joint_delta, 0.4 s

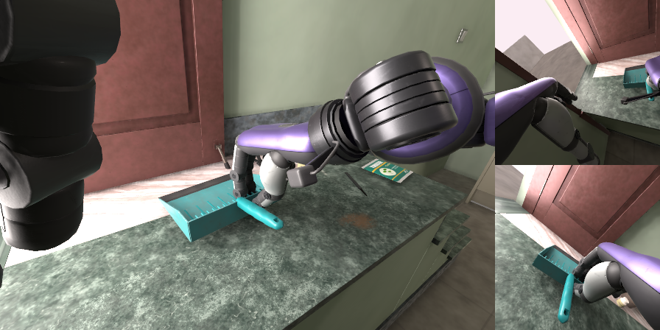R joints 65 46 -58 112 20 -106 84, 835 -449 85, 17 -15 -97, 74 -64 23, 0, tips 27 72 216, 42 95 219, 11 96 218, -18 75 98, -39 74 89. L joints 111 9 -79 94 67 -98 81, 753 -78 344, 0 0 -100, -100 0 0, 168, tips 26 19 216, 37 -182 218, 7 -183 219, -22 -184 213, -49 -181 180. Torso joints 344. Camera 761 -37 397, 19 -86 -47, -97 -23 3

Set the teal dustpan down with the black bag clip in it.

R511580592524657476458500t504532487i496483493m499485492r500501500l501500500 L499500500501499501501500
